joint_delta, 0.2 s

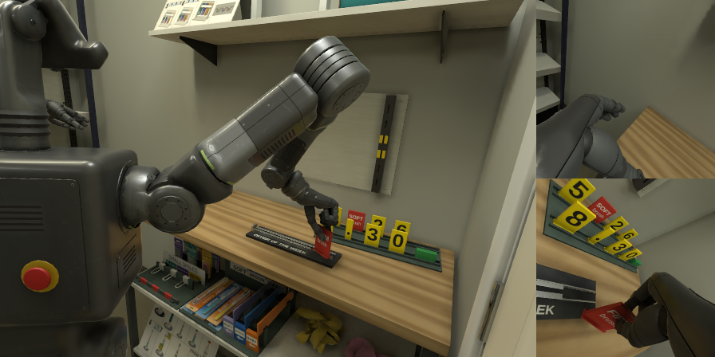R joints 10 133 -37 133 65 -73 107, 224 -567 959, -32 -23 -92, 33 -94 12, 0, tips 15 37 124, 17 53 126, 6 44 64, -10 41 57, -22 41 52. L joints 69 26 -4 92 55 -93 59, 594 207 1189, 20 -80 -56, -97 -25 1, 96, tips 15 12 123, 21 -106 124, 4 -106 125, -13 -107 122, -28 -104 102. Torso joints 253. Base. Camera -453 -324 1308, 96 -11 -27, -10 -99 5

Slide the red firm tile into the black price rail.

R531506458510423566453500t502510497i501490496m500501499r500501499l500500499 B500500500
